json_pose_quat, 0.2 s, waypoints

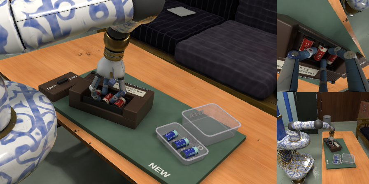R 466 252 523, -7 10 -99, -59 80 12, 35, tips 0 -27 147, 21 14 146, -20 14 146. Base. Camera 29 -635 1164, 45 72 -53, 87 -48 10
{"arm": {"position": [0.466, 0.252, 0.523], "rotation": [0.018, 0.313, -0.948, -0.056], "gripper": 0.035, "thumb": [0.000, -0.027, 0.147], "index": [0.021, 0.014, 0.146], "middle": [-0.020, 0.014, 0.146]}, "base": [0.000, 0.000, 0.000]}

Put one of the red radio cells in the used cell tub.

{"arm": {"position": [0.466, 0.252, 0.519], "rotation": [0.020, 0.312, -0.948, -0.053], "gripper": 0.031, "thumb": [0.000, -0.027, 0.146], "index": [0.019, 0.011, 0.147], "middle": [-0.019, 0.011, 0.147]}}
